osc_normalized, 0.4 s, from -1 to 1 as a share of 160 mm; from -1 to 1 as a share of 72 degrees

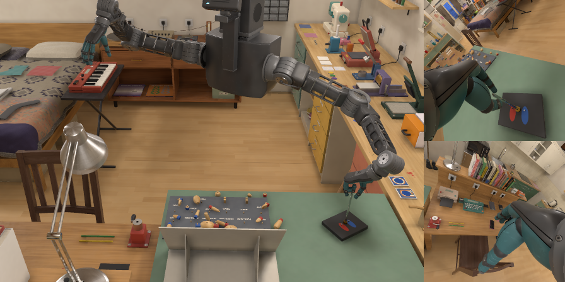R 477 -434 609, 0 0 -100, 100 0 0, 96, tips 15 -12 123, 21 106 124, 4 106 125, -13 107 122. L 273 659 176, 2 0 -100, -7 100 0, 10, tips 15 -29 124, 15 -64 126, 6 -44 66, -10 -41 61. Base. Camera 1622 820 1186, -73 -44 -52, -52 86 0

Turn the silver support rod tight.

[0.000, 0.000, 0.000, 0.000, 0.000, 0.000, -1.00, 0.000, 0.000, 0.000, 0.000, 0.000, 0.000, 0.000, 0.000, 0.000, 0.000, 0.000, 0.000, -0.003, 0.005, -0.003, -0.017, 0.010, 0.630, 0.84, 0.000, 0.000, 0.000, 0.004, 0.007, -0.001, 0.001, 0.011, 0.029, 0.000, 0.006, 0.013, 0.000, 0.000, 0.000]
